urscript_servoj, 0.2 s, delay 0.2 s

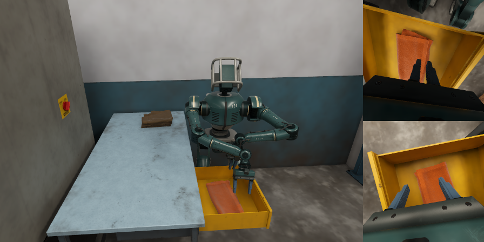R joints 79 -4 -95 63 -121 78 64, 561 61 801, 38 -8 -92, 11 -98 14, 75. L joints 82 30 -101 121 72 -71 -80, 344 37 805, 7 -17 -98, -11 98 -18, 15. Torso joints 327. Base. Camera 1581 -216 1686, -91 -5 -41, -5 100 -1
servoj([1.3803, -0.0676, -1.6643, 1.0970, -2.1085, 1.3596, 1.1176]) # right
rq_move(80) # right
servoj([1.4343, 0.5296, -1.7627, 2.1193, 1.2483, -1.2432, -1.3881]) # left
rq_move(221) # left
set_torso([0.327])
set_base([0.000, 0.000, 0.0000])

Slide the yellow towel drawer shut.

servoj([1.4444, 0.0166, -1.6196, 1.2486, -2.0624, 1.4377, 1.1441]) # right
servoj([1.4246, 0.6662, -1.6969, 2.1564, 1.3262, -1.1929, -1.3341]) # left
rq_move(255) # left
set_base([0.000, 0.000, -0.0004])
